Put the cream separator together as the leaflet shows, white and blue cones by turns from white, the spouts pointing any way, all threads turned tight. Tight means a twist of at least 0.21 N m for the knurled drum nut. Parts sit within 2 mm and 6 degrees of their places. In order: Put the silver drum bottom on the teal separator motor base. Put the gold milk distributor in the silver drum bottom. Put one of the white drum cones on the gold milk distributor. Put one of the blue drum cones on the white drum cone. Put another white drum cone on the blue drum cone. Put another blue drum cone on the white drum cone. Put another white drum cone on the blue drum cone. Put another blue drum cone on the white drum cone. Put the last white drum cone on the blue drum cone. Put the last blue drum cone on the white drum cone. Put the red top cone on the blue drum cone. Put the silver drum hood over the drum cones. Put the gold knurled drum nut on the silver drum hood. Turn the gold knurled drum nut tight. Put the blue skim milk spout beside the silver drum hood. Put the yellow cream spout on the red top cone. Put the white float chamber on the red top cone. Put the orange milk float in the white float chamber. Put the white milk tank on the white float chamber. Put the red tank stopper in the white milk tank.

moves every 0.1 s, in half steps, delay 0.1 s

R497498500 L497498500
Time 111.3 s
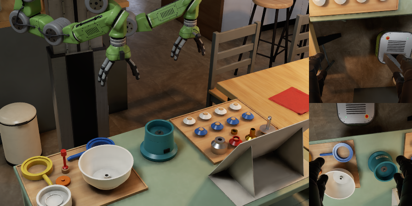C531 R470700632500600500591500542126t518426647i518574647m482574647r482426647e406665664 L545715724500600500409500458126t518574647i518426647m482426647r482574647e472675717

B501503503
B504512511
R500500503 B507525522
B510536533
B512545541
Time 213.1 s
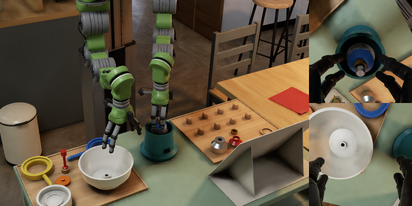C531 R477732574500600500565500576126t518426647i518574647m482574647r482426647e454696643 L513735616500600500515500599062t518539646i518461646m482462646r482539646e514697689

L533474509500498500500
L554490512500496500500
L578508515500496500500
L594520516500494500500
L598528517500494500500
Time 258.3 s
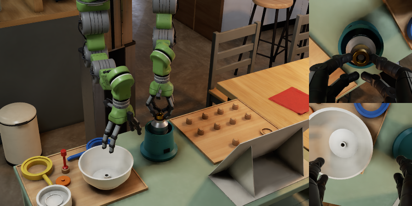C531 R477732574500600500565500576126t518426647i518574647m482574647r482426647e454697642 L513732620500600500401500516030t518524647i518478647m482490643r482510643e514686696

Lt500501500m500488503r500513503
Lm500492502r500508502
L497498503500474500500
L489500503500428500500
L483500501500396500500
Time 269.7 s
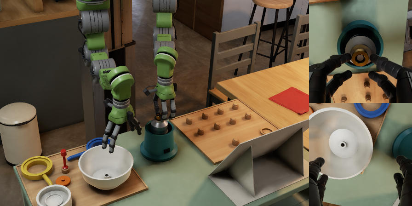C531 R477732574500600500565500576126t518426647i518574647m482574647r482426647e454697643 L516733618500600500461500592026t518520647i518478647m482480647r482520647e515696690

Lt500491497i500515495m500514495r500487495
Lt500489497i500516494m500514495r500486495
L500498503500506500500t500489497i500516495m500510497
L501498501500516500500i500517495r500495499
L503498497500542500500i500517494
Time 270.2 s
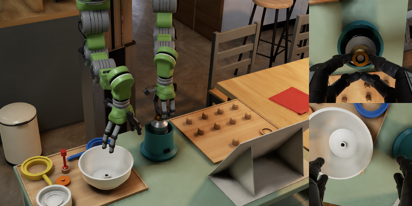C531 R477732574500600500565500576126t518426647i518574647m482574647r482426647e454697643 L516732617500600500466500594023t519519646i518480646m482494642r482507642e515696690

L502498491500578500500
L500500489500600500500
L497500489499606501500
L494498489499608501500
L491500489499608499500
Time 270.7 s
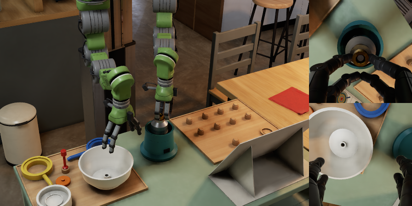C531 R477732574500600500565500576126t518426647i518574647m482574647r482426647e454697643 L516733614500600500542500591023t519519646i518480646m482494642r482507642e515691688

L488500492499608499500
L486500495500606500500
L486500498500606500500
L485500502500608500500
L483500504500608500500
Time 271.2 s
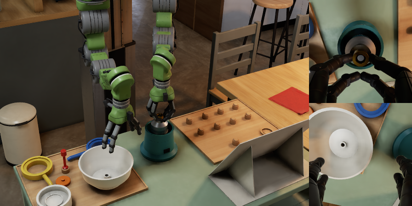C531 R477732574500600500565500576126t518426647i518574647m482574647r482426647e454697643 L513733611500600500599500512023t519519646i518481646m482494642r482507642e514686687

L485500508500606500500
L486500512500606500500e495500506
L488500513500608500500e495506506
L489500515500608500500e498504509
L492500517500606500500e498504511
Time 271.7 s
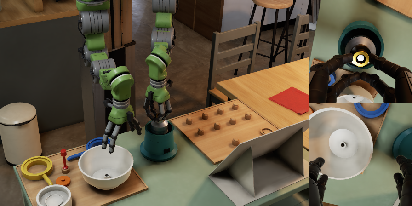C531 R477732574500600500565500576126t518426647i518574647m482574647r482426647e454697643 L509733613500600500563500422023t519519646i518481646m482494642r482507642e512684689

L495500520500606500500e499504513
L498500520500608500500t500488496i500516495e501506514
L501500517500596500500e502504513
L502500515500576500500e500504508
L503500511500548500500e502504504
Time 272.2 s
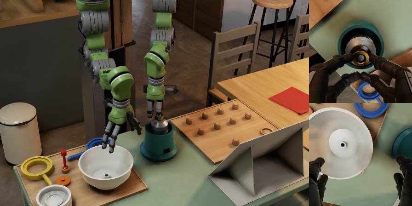C531 R477732574500600500564500576126t518426647i518574647m482574647r482426647e454697642 L508733617500600500475500403023t519520646i518481646m482494642r482507642e512686693

L503500506500520500500
hold
L500500503
hold
Lt499480491i501526489m500514493r500486493
Lt499470484i500539478m500526483r500474483
L502500504499512501500t500468482i500541475m500528480r500472480
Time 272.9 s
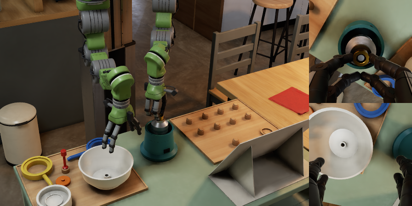C531 R477732574500600500565500576126t518426647i518574647m482574647r482426647e454697642 L508733618500600500461501408022t519520646i518481646m482495642r482506642e512686693

L502500507499534501500t500467482i500543475m500529480r500471480
L503500508500542500500
L503500508500536500500e501502501
L505500507500530500500e503508500
L503500506500526500500
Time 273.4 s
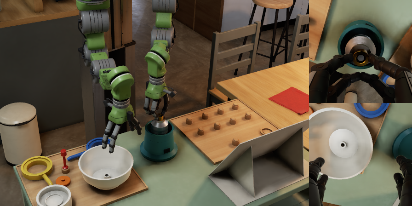C531 R477732574500600500565500576126t518426647i518574647m482574647r482426647e454697642 L509733619500600500437500423021t519519646i518482646m482495641r482505641e512686694

L503500506500518500500
L502500504
L500500503499504501500
hold
hold
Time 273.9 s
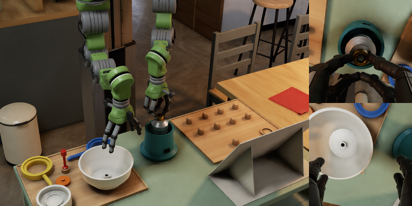C531 R477732574500600500565500576126t518426647i518574647m482574647r482426647e454697642 L509733619500600500429500430021t519519646i518482646m482495641r482505641e512686695

L502500504500512500500
L503500506500522500500
L502500504500516500500
hold
L500500503499502501500
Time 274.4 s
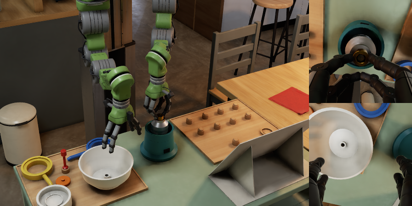C531 R477732574500600500565500576126t518426647i518574647m482574647r482426647e454697642 L509733619501600501422501437021t519519646i518482646m482495641r482505641e512685695

Li501542475
Li501542475
L500500503500504500500i501542475m500528481r500472481
L502500504500510500500i502542475
L502500504499516501500i502542475
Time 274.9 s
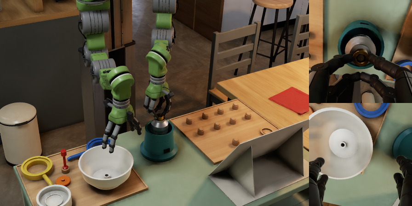C531 R477732574500600500565500576126t518426647i518574647m482574647r482426647e454697642 L509733619500600501421501438021t520519646i518482646m482495641r482505641e513685695

L502500504499514501500i502542475
Li502542475
Li502542475
Li502542476
L501500501500500500500t499475488i502533484m500522487r500478487
L499500501500488500500t499491497i501512496m500508496r500492496
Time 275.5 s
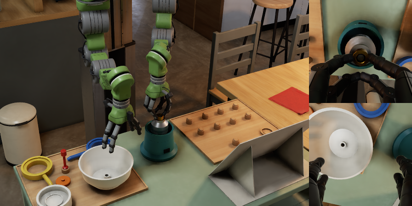C531 R477732574500600500565500576126t518426647i518574647m482574647r482426647e454697642 L509733620500600500417500444021t520518646i518482646m482495641r482505641e513685695

L497500500500476500500t500501500i500500501m500499500r500501500
L497500500499470501500t500501500i500499500
L497500500499470501500t500501500i500499500m500499500r500501500
L499502501500482500500t500501500i500498500m500499500r500501500
L499500501500494500500t500505499i500494500m500492501r500508501
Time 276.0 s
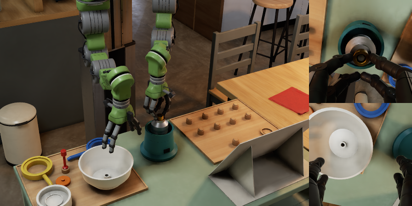C531 R477732574500600500565500576126t518426647i518574647m482574647r482426647e454697642 L509733619500600500432500427026t519522646i518480646m482493642r482508642e512686694

Lt500512500i500487501m500481503r500518503
L500496503t499510500i500485501m500481504r500519504
Re501498499 L503480503t499504501i500491501m500485503r500514503e503502494
L507464504500498500500t499499500i500499500r500508501
L516464506i500502500m500496500
